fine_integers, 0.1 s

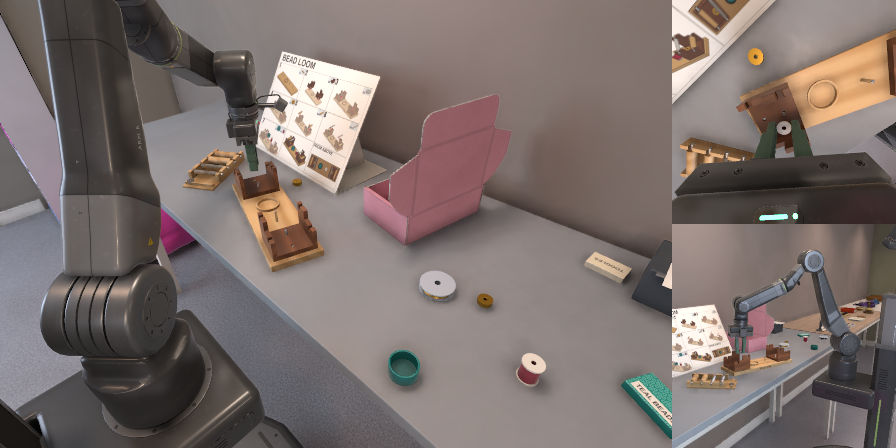R 473 306 98, 0 0 -100, -60 -80 0, 20. Base. Camera 54 -440 514, 55 59 -59, 72 -70 -3
47338,30598,9797,-29805,9849,69,2027,0,0,0

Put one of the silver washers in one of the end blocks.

47477,30402,7299,-29889,9703,14,1640,4,3,0
